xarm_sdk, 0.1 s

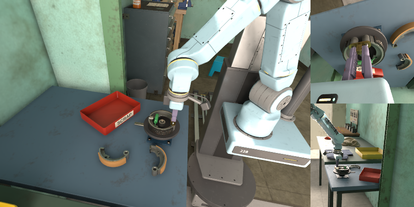R 243 -359 872, -1 0 -100, 100 2 -1, 10. Camera 703 -364 1273, -79 -11 -61, -18 98 6
arm.set_servo_cartesian([242.6, -359.4, 871.9, -179.6, 0.1, 90.9])
arm.set_gripper_position(124)

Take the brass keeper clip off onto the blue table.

arm.set_servo_cartesian([242.7, -359.3, 877.9, -179.6, 0.1, 90.9])
arm.set_gripper_position(0)
